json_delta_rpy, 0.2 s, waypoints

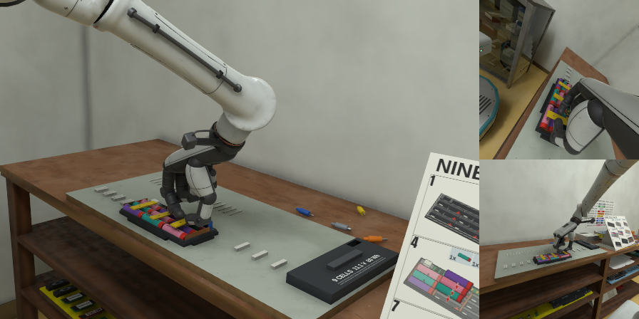R 535 -46 42, -1 1 -100, 13 99 1, 1, tips 24 50 155, 26 82 156, 9 63 92, -15 60 81, -31 59 74. Base. Camera -110 -701 437, 74 61 -28, 64 -76 5

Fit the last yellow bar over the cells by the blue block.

{"arm": {"position": {"x": 0.3, "y": -0.1, "z": -0.8}, "rotation": {"roll": -0.3, "pitch": 0.2, "yaw": -1.0}, "grip": 0.00, "thumb": {"thumb_x": 0.0, "thumb_y": 3.2, "thumb_z": -1.4}, "index": {"index_x": 0.7, "index_y": -3.2, "index_z": -1.0}, "middle": {"middle_x": 0.0, "middle_y": 0.0, "middle_z": -0.1}, "ring": {"ring_x": -0.3, "ring_y": 0.4, "ring_z": -0.4}, "little": {"little_x": 1.1, "little_y": -0.9, "little_z": 0.9}}}
